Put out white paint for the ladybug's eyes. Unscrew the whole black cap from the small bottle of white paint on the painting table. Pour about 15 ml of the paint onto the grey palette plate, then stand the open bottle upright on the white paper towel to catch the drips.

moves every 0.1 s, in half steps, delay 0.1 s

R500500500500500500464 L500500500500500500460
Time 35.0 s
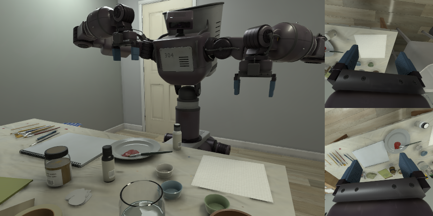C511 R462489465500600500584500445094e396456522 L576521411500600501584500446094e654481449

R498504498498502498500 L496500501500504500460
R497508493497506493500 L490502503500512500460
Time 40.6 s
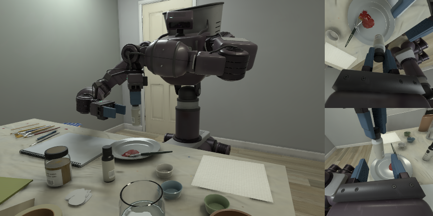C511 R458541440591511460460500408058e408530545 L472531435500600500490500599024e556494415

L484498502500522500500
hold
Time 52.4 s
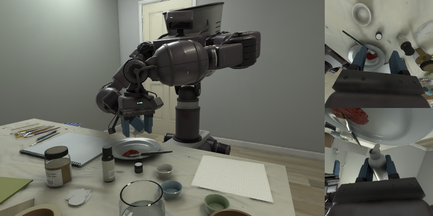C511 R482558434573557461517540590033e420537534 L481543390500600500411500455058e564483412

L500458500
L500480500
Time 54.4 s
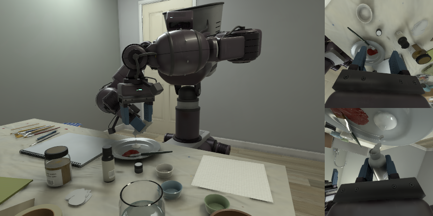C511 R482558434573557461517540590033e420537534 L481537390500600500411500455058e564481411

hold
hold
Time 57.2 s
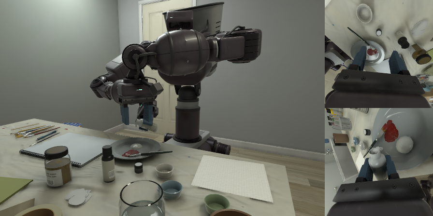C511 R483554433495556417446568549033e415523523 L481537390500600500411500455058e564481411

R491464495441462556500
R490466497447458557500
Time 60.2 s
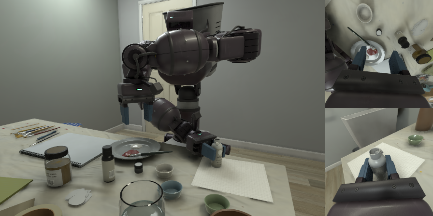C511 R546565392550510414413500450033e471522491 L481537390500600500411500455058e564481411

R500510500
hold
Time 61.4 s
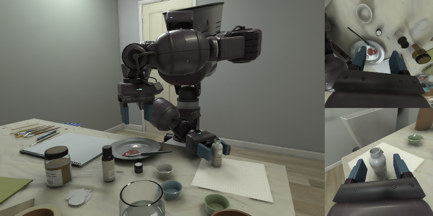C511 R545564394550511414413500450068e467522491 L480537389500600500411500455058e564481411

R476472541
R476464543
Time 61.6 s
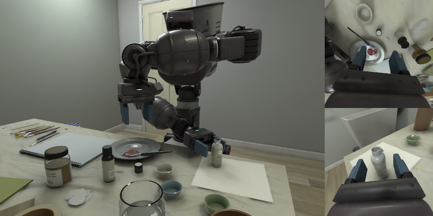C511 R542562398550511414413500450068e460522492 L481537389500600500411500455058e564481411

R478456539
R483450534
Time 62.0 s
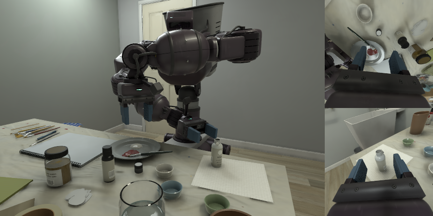C511 R538552406550511414413500450068e448515492 L480537390500600500411500455058e564481411

R490444517
R492456513e477462491
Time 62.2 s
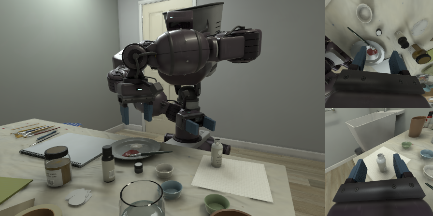C511 R537546408550511414413500450068e444511491 L480537390500600500411500455058e564481411

R495470509e485474494
R499484504e494488497
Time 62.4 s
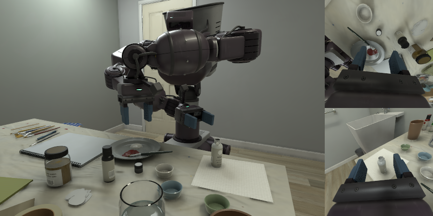C511 R536542409550511414413500450068e442507490 L480537390500600500411500455058e564481411

Re498498500
R500500500
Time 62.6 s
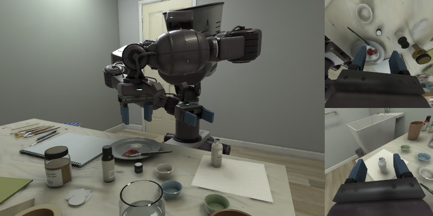C511 R536541409550511414413500450068e442507490 L480537389500600500411500455058e564481411

hold
hold
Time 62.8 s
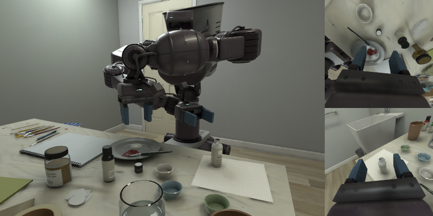C511 R536541409550511414413500450068e442507490 L480537390500600500411500455058e564481411

hold
hold
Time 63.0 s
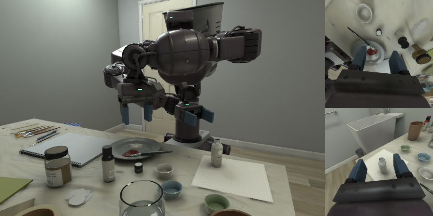C511 R536542409550511414413500450068e442507490 L480537390500600500411500455058e564481411

hold
hold
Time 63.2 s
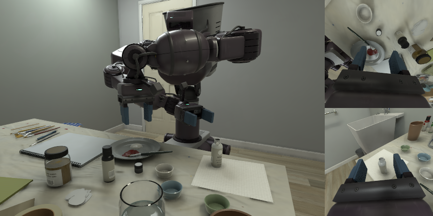C511 R536542409550511414413500450068e442507490 L480537390500600500411500455058e564481411

hold
hold
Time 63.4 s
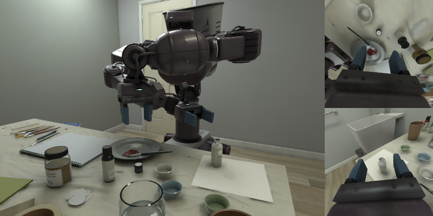C511 R536542409550511414413500450068e442507490 L480537390500600500411500455058e564481411

hold
hold
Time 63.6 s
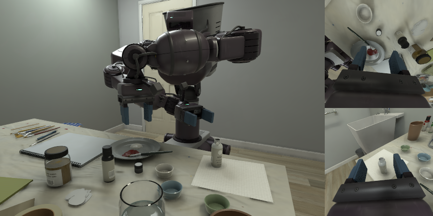C511 R536542409550511414413500450068e442507490 L480537389500600500411500455058e564481411

hold
hold
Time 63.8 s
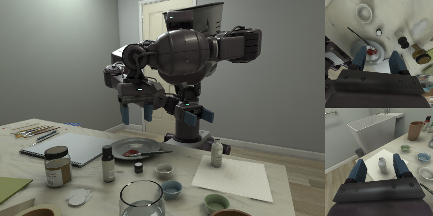C511 R536542409550511414413500450068e442507490 L480537389500600500411500455058e564481411

hold
hold
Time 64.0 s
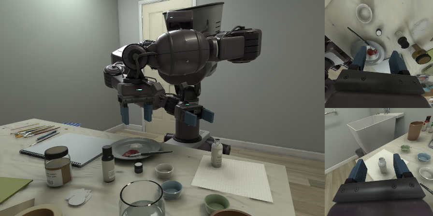C511 R536542409550511414413500450068e442507490 L480537389500600500411500455058e564481411

done
